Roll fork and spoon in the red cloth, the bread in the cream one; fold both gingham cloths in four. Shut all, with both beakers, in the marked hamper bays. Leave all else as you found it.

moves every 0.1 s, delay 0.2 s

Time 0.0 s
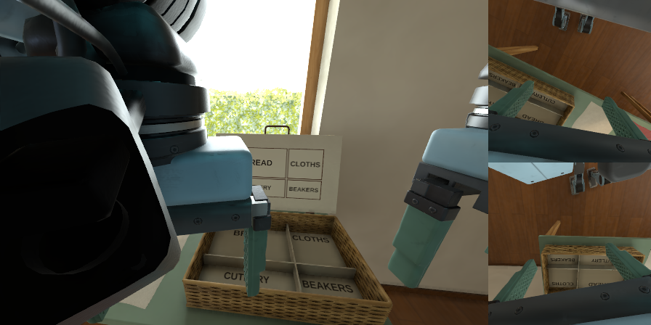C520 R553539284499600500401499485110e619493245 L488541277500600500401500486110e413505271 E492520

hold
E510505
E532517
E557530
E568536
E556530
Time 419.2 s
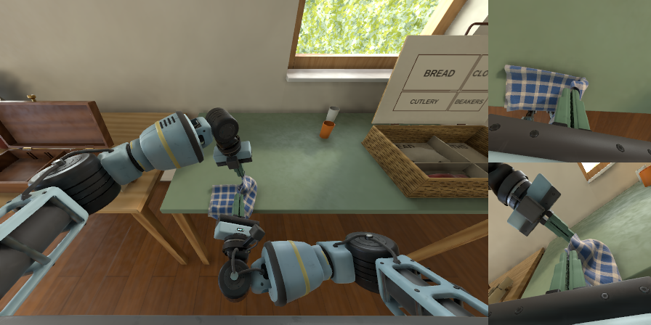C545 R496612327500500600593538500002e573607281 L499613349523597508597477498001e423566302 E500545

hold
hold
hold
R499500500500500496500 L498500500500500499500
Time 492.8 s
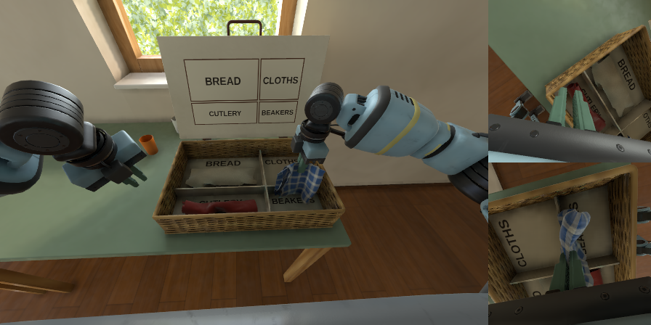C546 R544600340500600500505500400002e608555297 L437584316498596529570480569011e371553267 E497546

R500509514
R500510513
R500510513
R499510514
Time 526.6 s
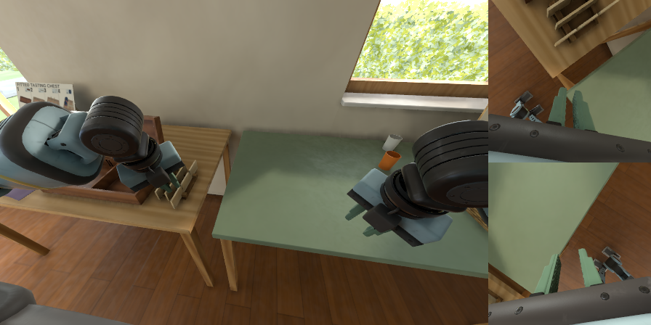C540 R561585301504597524560517422030e630547260 L454586326504596529582480554011e380555291 E509540

B499515500
B499514500
B499512500
B499511500
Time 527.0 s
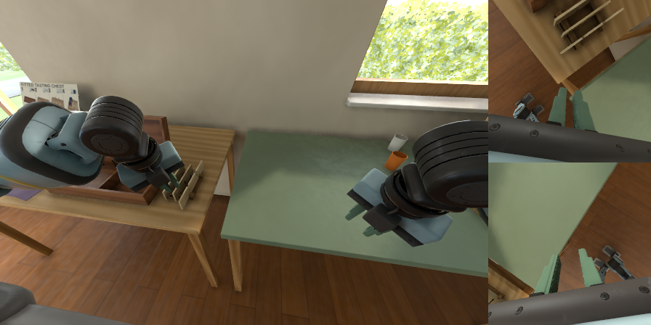C540 R561585301504597524560517422030e630547260 L454586326504596529582480554011e380555291 E509540

B499509500
B499508500
B499507500
B500505500
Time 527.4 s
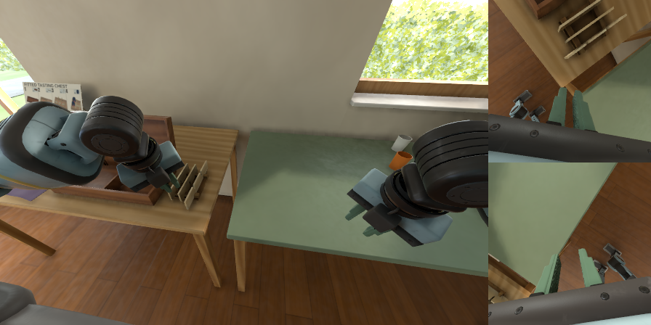C540 R561585301504597524560517422030e630547260 L454586326504596529582480554011e380555291 E509540

B500504500
hold
hold
B500501500
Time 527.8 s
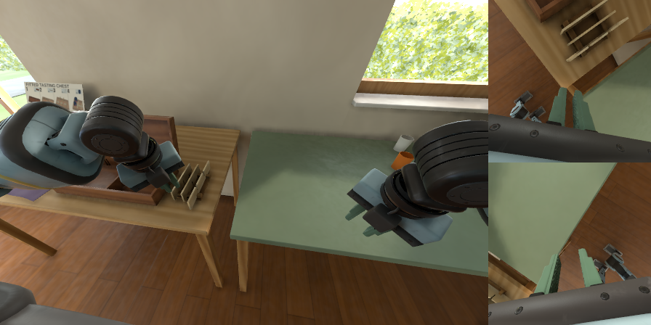C540 R561585301504597524560517422030e630547260 L454586326504596529582480554011e380555291 E509540

B500502500
B500503500
B500504500
B500506500
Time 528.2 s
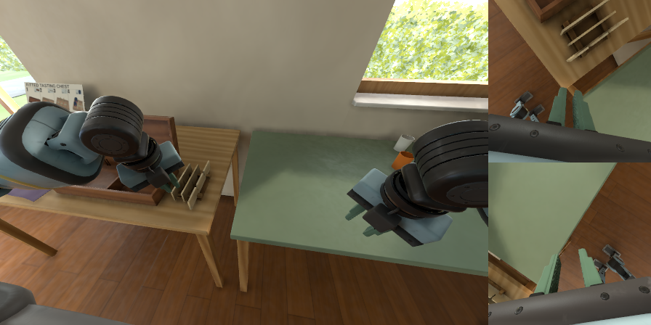C540 R561585301504597524560517422030e630547260 L454585326504596529582480554011e380555291 E509540

B500508500
B500509500
B500510500
B500511500
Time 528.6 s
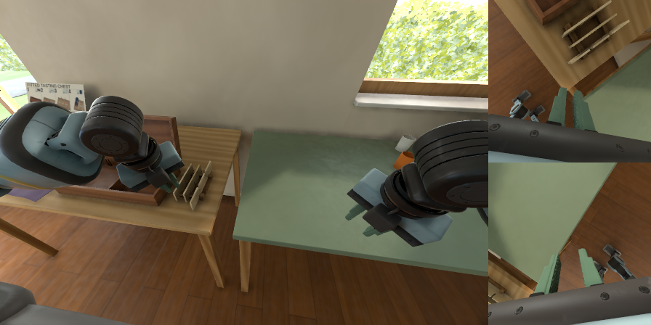C540 R561585301504597524560517422030e630547260 L454585326504596529582480554011e380555291 E509540

B500512500
B500514500
B500515500
B500516500
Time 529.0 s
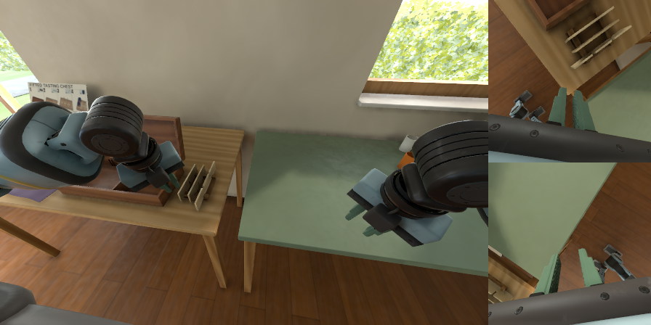C540 R561585301504597524560517422030e630547260 L454585326504596529582480554011e380555291 E509540

B500517500
B500519500
B500520500
B500521500
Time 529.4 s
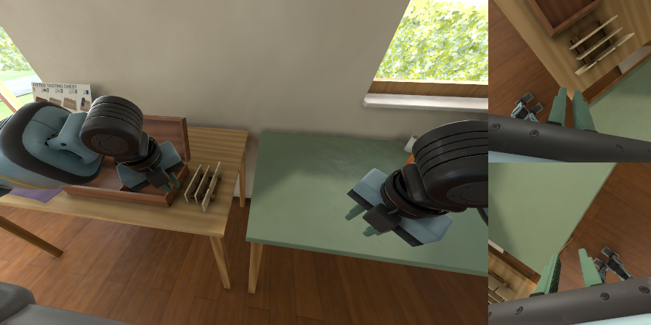C540 R561585301504597524560517422030e630547260 L454585326504596529582480554011e380555291 E509540

B500523500
B500524500
B500525500
B500525500
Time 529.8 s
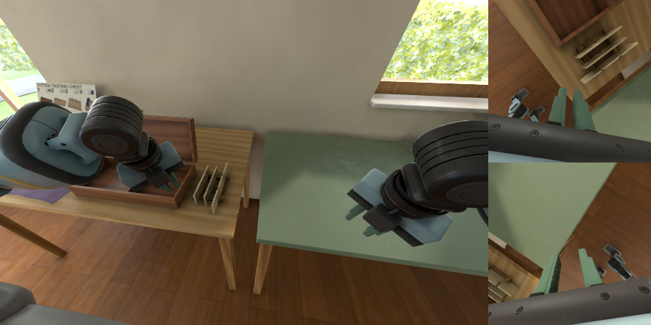C540 R561585301504597524560517422030e630547260 L454586326504596529582480554011e380555291 E509540

B500527501
B500528501
B500529500
B500530500
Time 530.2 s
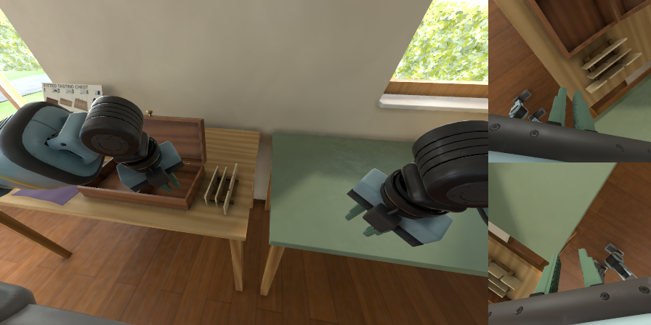C540 R561585301504597524560517422030e630547260 L454585326504596529582480554011e380555291 E509540

B500531500
B500532500
B500532500
B500533500
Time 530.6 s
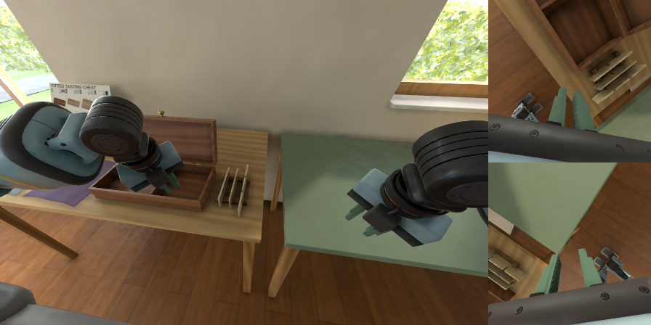C540 R561585301504597524560517422030e630547260 L454586326504596529582480554011e380555291 E509540

B500534500
B500536500
B500536501
B500536501
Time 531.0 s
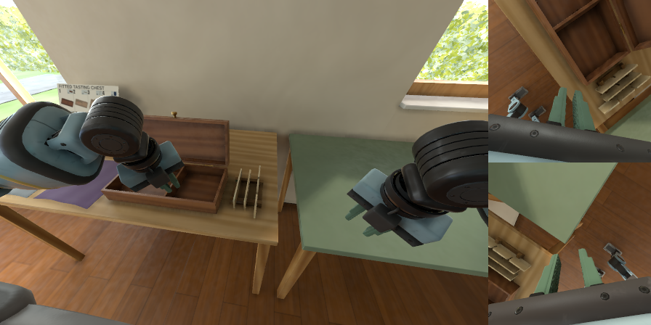C540 R561585301504597524560517422030e630547260 L454585326504596529582480554011e380555291 E509540

B500536500
B500538500
B500538500
B500539500
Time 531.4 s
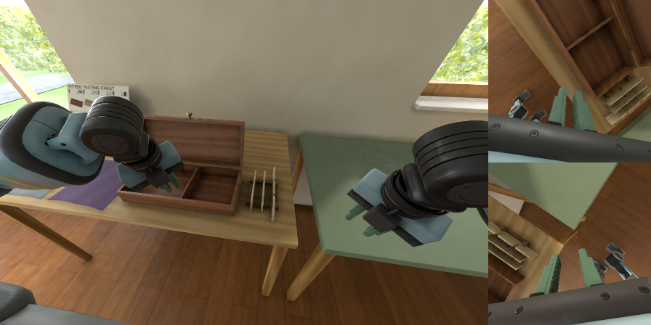C540 R561585301504597524560517422030e630547260 L454585326504596529582480554011e380555291 E509540

B500539500
B500540500
B500540500
B500541500
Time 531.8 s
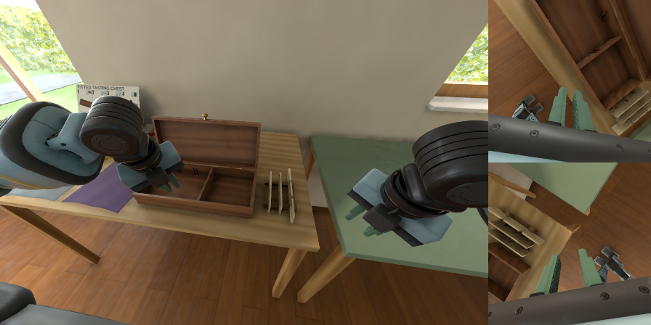C540 R561585301504597524560517422030e630547260 L454586326504596529582480554011e380555291 E509540

B500541501
B500541501
B500541500
B500542500
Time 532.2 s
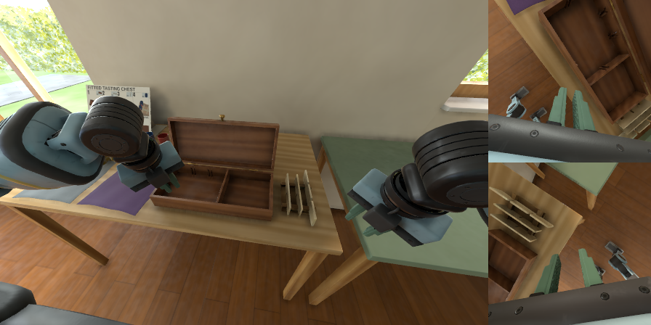C540 R561585301504597524560517422030e630547260 L454585326504596529582480554011e380555291 E509540

B500542500
B500541500
B500541500
B500542501
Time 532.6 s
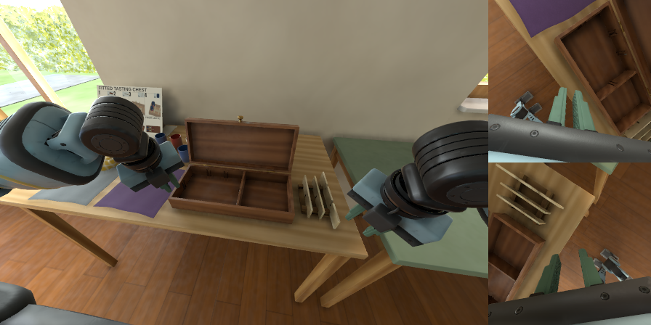C540 R561585301504597524560517422030e630547260 L454586326504596529582480554011e380555291 E509540

B500542501
B500542500
B500542500
B500542500
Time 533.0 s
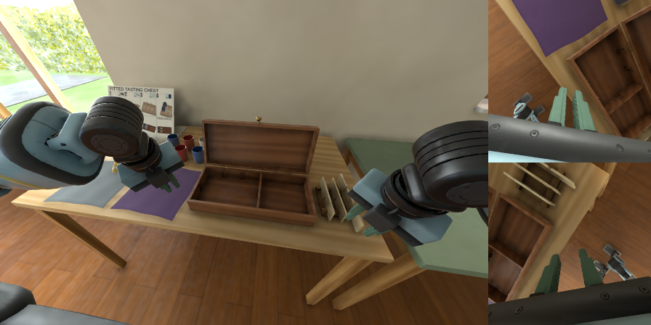C540 R561585301504597524560517422030e628547261 L454585326504596529582480554011e377555291 E509540

B500540500
B500540500
B500540500
B500540500
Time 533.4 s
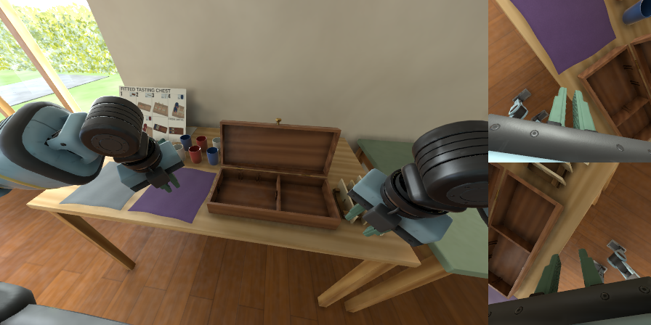C540 R561585301504597524560517422030e630547260 L454586326504596529582480554011e380555291 E509540

B500540501
B500540501
B500539500
B500539500
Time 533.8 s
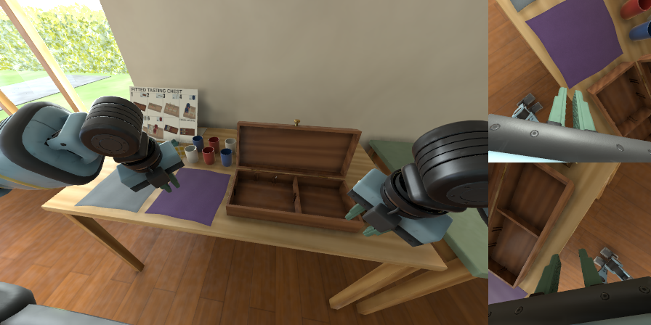C540 R561585301504597524560517422030e630547260 L454586326504596529582480554011e380555291 E509540

B500538500
B500537500
B500536500
B500536500
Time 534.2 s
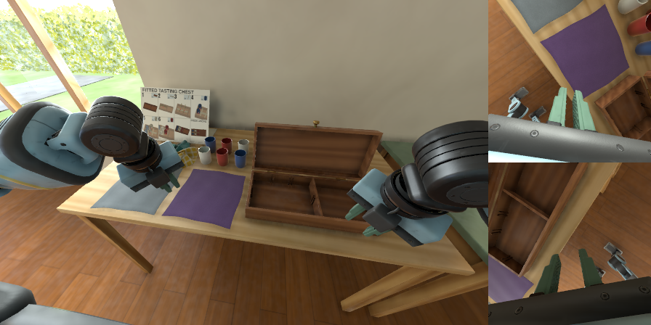C540 R561585301504597524560517422030e630547260 L454585326504596529582480554011e380555291 E509540

B500536500
B500535500
B500534501
B500533501
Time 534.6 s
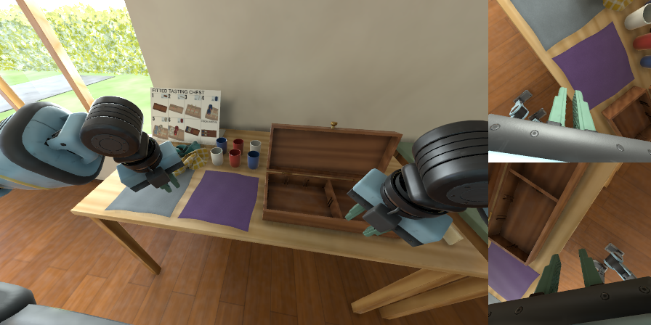C540 R561585301504597524560517422030e628547261 L454585326504596529582480554011e378555291 E509540

B500532500
B500531500
B500530500
B500529500
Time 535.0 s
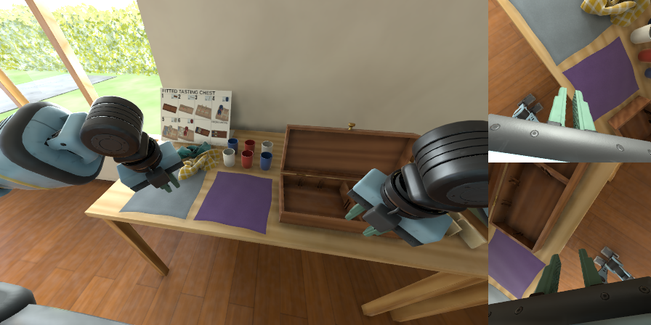C540 R561585301504597524560517422030e630547260 L454586326504596529582480554011e380555291 E509540

B500528500
B500527500
B500527500
B500526500
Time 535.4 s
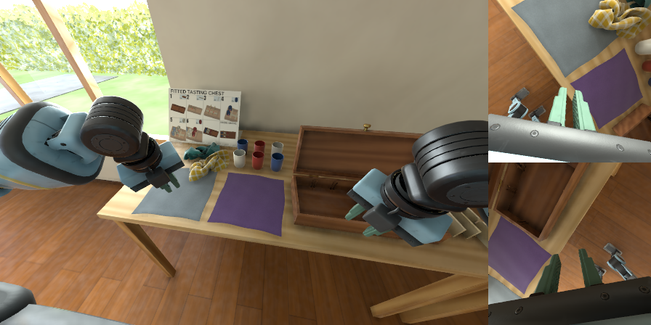C540 R561585301504597524560517422030e630547260 L454586326504596529582480554011e380555291 E509540

B499524500
B499523500
B500522501
B501521501
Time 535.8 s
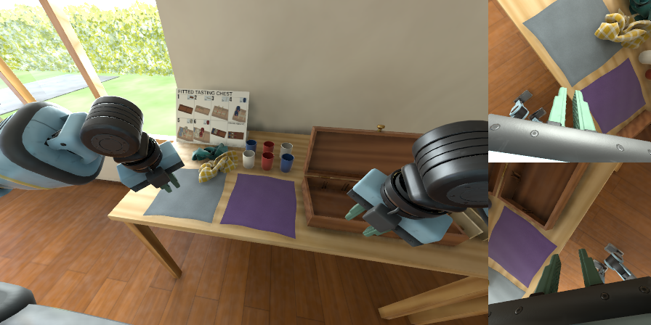C540 R561585301504597524560517422030e631547260 L454586326504596529582480554011e380555291 E509540

B500519500
B500518500
B500517500
B500516500
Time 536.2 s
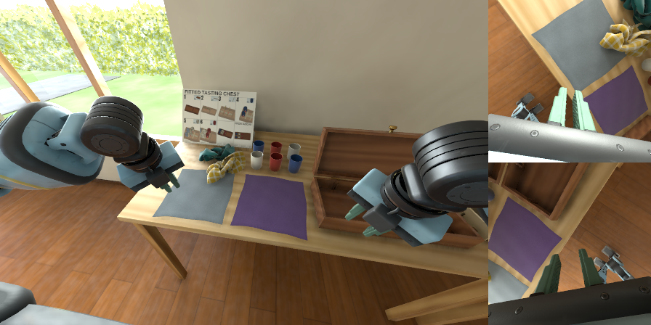C540 R561585301504597524560517422030e629547260 L454586326504596529582480554011e379555291 E509540

B500515500
B500513500
B500512500
B500510500
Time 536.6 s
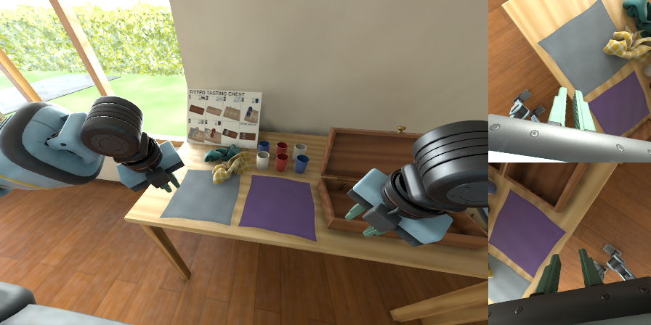C540 R561585301504597524560517422030e630547260 L454586326504596529582480554011e380555291 E509540

B500509500
B500508500
B500507500
B500505500
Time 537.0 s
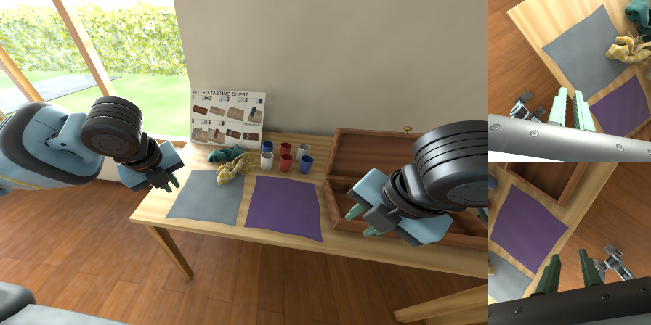C540 R561585301504597524560517422030e630547260 L454586326504596529582480554011e380555291 E509540

B500504500
hold
hold
hold
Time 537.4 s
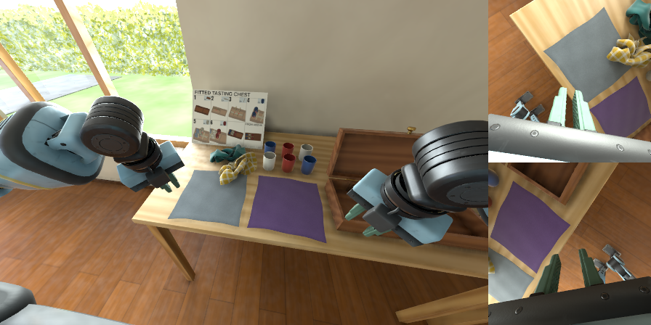C540 R561585301504597524560517422030e630547260 L454586326504596529582480554011e380555291 E509540

hold
E490497
E469490
E439480
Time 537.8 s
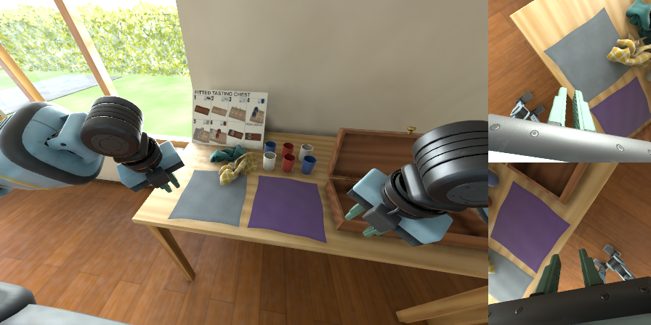C540 R561585301504597524560517422030e630547260 L454585326504596529582480554011e380555291 E509540

E407470
E379461
E357454
E344449
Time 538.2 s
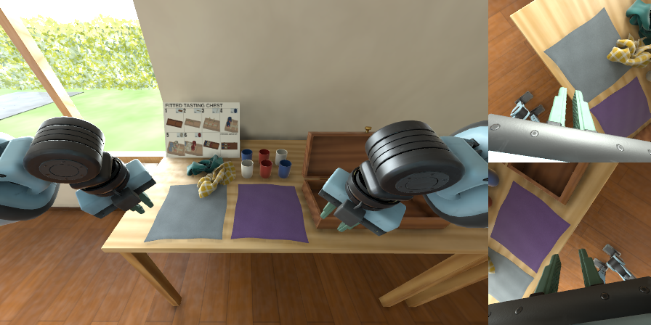C536 R546586311499597524575517436030e622548286 L436587314498596529569480570011e371556265 E497536

E339448
E344449
E355453
E376460
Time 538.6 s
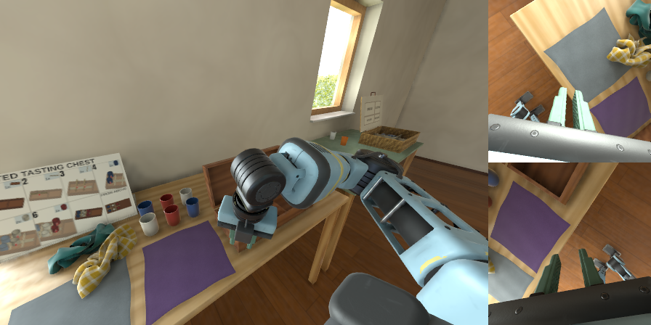C524 R490590322485597519598517493030e566552347 L400590258481596522514480597011e377560180 E460524

E403469
E436479
hold
hold
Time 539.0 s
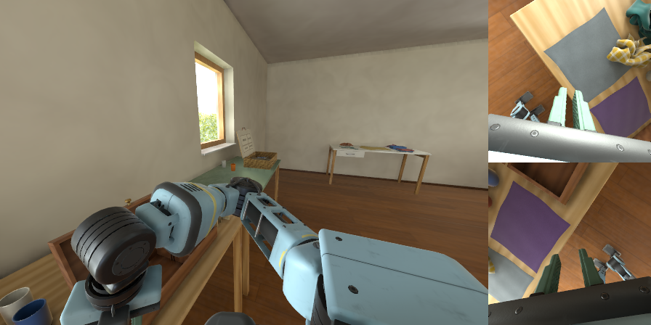C514 R443593302477597507587517547030e494555364 L402594200472596509459480589011e425563121 E427514

hold
hold
hold
hold
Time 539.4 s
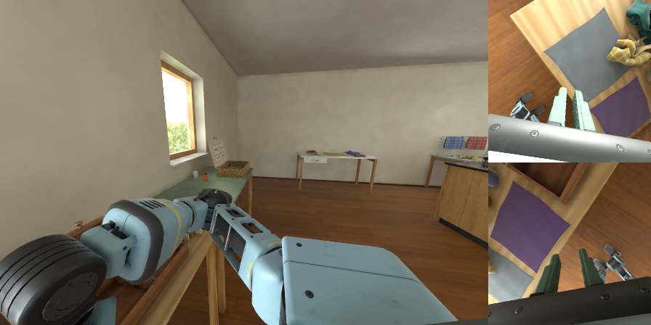C512 R436594295476597505580517557030e478556362 L407594188471596505449480584011e439564113 E420511

hold
E504500
E517500
E537499
E561499
E585498
E607498
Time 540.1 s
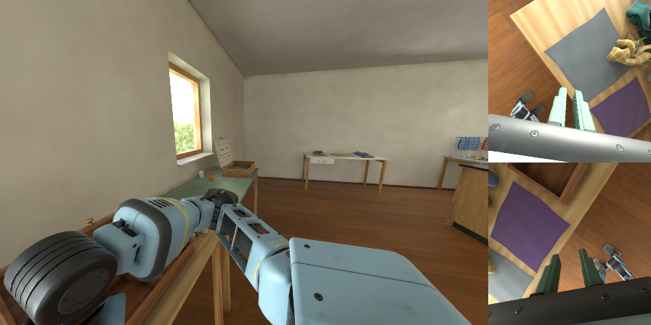C511 R439594298477597506584517552030e486556363 L404594194471596507454480586011e432564117 E424511

E628498
E646498
E660497
E672497
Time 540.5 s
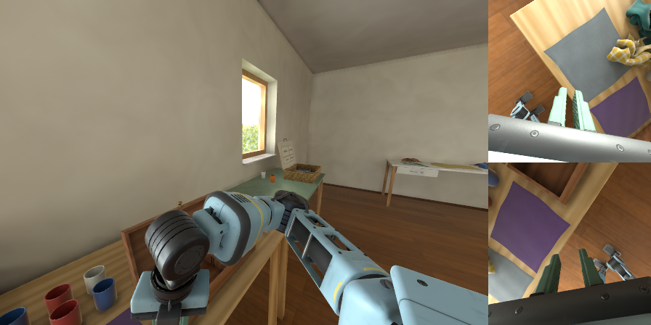C511 R472594318481597515598517514030e541556358 L397595237477596518493480598011e391564155 E448511

E680496
E684496
E684496
E680497
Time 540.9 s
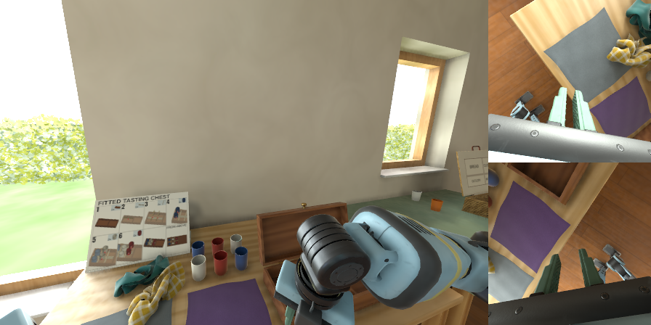C510 R535594316496597524583517446030e614557301 L426595304494596529559480578011e367564246 E489510

E672497
E660497
E646497
E628498
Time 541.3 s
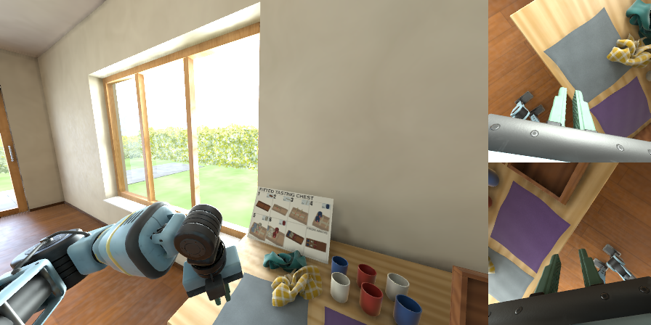C509 R585595268514597520520517404030e629557202 L499595337516596525597480514011e417564337 E534509

E607498
E584499
E559499
E534499
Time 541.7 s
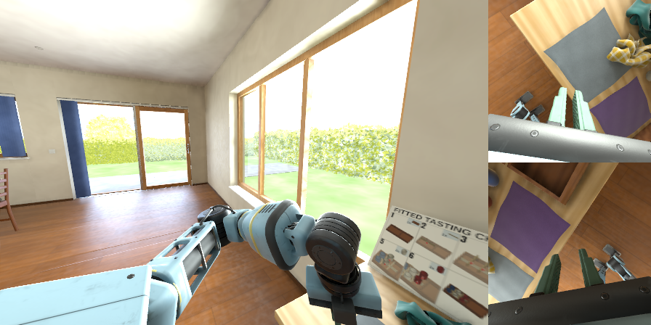C509 R590595216522597509464517408030e591557136 L557595321527596511588480458011e489564366 E568509

hold
hold
hold
hold
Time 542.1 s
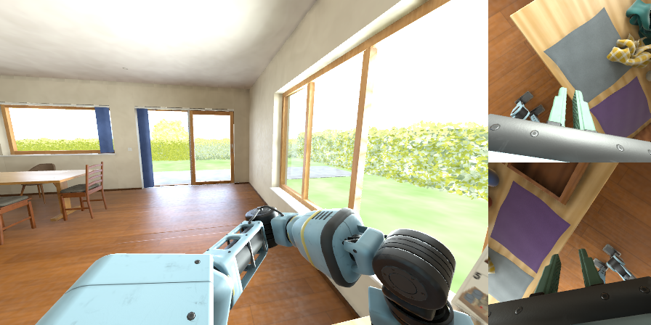C509 R585595198524597504446517417030e570557120 L573595308529596506578480441011e515564366 E579509

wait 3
B500500503
B500500509
B500500517
B500500524
